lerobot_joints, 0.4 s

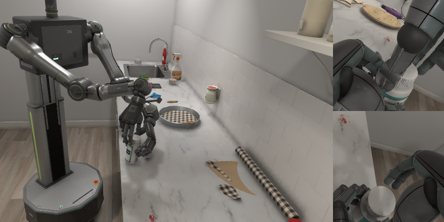R joints 60 -9 51 -36 -110 89, 780 -113 1045, 0 0 -100, 21 -98 0, 71, tips 18 12 148, 29 99 149, 8 101 149, -12 48 75, -26 47 67. L joints 49 -4 39 67 -50 -6, 784 -113 987, -22 -84 -50, -97 26 0, 54, tips 22 -18 148, 24 -89 149, 4 -90 149, -15 -86 145, -33 -87 130. Torso joints 891. Camera 1440 -909 1667, -48 78 -42, 83 55 8
{"right_j1.pos": 59.7, "right_j2.pos": -9.1, "right_j3.pos": 50.7, "right_j4.pos": -35.9, "right_j5.pos": -109.5, "right_j6.pos": 88.7, "right_grip.pos": 62, "right_thumb_x.pos": 17.5, "right_thumb_y.pos": 11.6, "right_thumb_z.pos": 147.5, "right_index_x.pos": 28.5, "right_index_y.pos": 99.4, "right_index_z.pos": 148.9, "right_middle_x.pos": 7.5, "right_middle_y.pos": 100.6, "right_middle_z.pos": 148.9, "right_ring_x.pos": -12.1, "right_ring_y.pos": 48.1, "right_ring_z.pos": 75.3, "right_little_x.pos": -25.7, "right_little_y.pos": 47.1, "right_little_z.pos": 67.3, "left_j1.pos": 48.7, "left_j2.pos": -3.6, "left_j3.pos": 39.3, "left_j4.pos": 66.6, "left_j5.pos": -50.3, "left_j6.pos": -5.5, "left_grip.pos": 47, "left_thumb_x.pos": 21.6, "left_thumb_y.pos": -17.8, "left_thumb_z.pos": 148.0, "left_index_x.pos": 24.3, "left_index_y.pos": -89.2, "left_index_z.pos": 148.8, "left_middle_x.pos": 4.3, "left_middle_y.pos": -90.1, "left_middle_z.pos": 148.9, "left_ring_x.pos": -14.6, "left_ring_y.pos": -86.1, "left_ring_z.pos": 145.4, "left_little_x.pos": -33.2, "left_little_y.pos": -87.0, "left_little_z.pos": 129.7, "t1.pos": 891.3}

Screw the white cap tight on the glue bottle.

{"right_j1.pos": 59.4, "right_j2.pos": -9.2, "right_j3.pos": 53.2, "right_j4.pos": -36.5, "right_j5.pos": -110.2, "right_j6.pos": 85.6, "right_grip.pos": 62, "right_thumb_x.pos": 17.7, "right_thumb_y.pos": 12.0, "right_thumb_z.pos": 147.6, "right_index_x.pos": 28.7, "right_index_y.pos": 99.9, "right_index_z.pos": 148.8, "right_middle_x.pos": 8.0, "right_middle_y.pos": 100.2, "right_middle_z.pos": 148.9, "right_ring_x.pos": -12.1, "right_ring_y.pos": 47.6, "right_ring_z.pos": 78.3, "right_little_x.pos": -24.9, "right_little_y.pos": 47.0, "right_little_z.pos": 70.4, "left_j1.pos": 48.6, "left_j2.pos": -3.6, "left_j3.pos": 39.5, "left_j4.pos": 66.5, "left_j5.pos": -50.3, "left_j6.pos": -5.4, "left_grip.pos": 35, "left_thumb_x.pos": 19.4, "left_thumb_y.pos": -58.7, "left_thumb_z.pos": 137.0, "left_index_x.pos": 24.2, "left_index_y.pos": -67.0, "left_index_z.pos": 144.2, "left_middle_x.pos": 4.5, "left_middle_y.pos": -76.6, "left_middle_z.pos": 145.2, "left_ring_x.pos": -13.6, "left_ring_y.pos": -80.1, "left_ring_z.pos": 144.4, "left_little_x.pos": -33.1, "left_little_y.pos": -86.9, "left_little_z.pos": 129.7, "t1.pos": 891.4}
